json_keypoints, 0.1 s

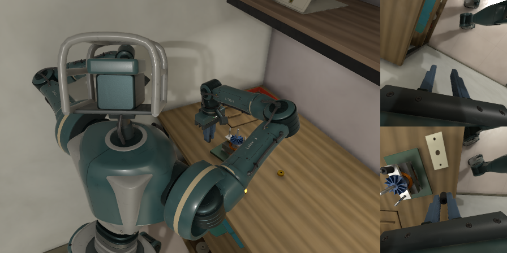R 427 24 152, 0 0 -100, -99 17 0, 15. L 330 330 221, 0 0 -100, -99 17 0, 32. Base. Camera -341 -491 930, 62 49 -62, 62 -78 1
{"right": {"points": [426.8, 24.3, 271.8, 444.4, 21.5, 151.8, 409.8, 27.4, 151.7]}, "left": {"points": [330.0, 330.3, 341.4, 304.4, 334.7, 221.4, 355.8, 325.8, 221.4]}, "base": [0.0, 0.0, 0.000]}

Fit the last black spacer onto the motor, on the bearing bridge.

{"right": {"points": [450.8, 19.8, 300.6, 465.4, 17.4, 180.6, 436.2, 22.4, 180.6]}, "left": {"points": [330.2, 330.2, 341.4, 304.6, 334.8, 221.4, 356.0, 325.9, 221.4]}, "base": [0.1, 0.2, 0.000]}
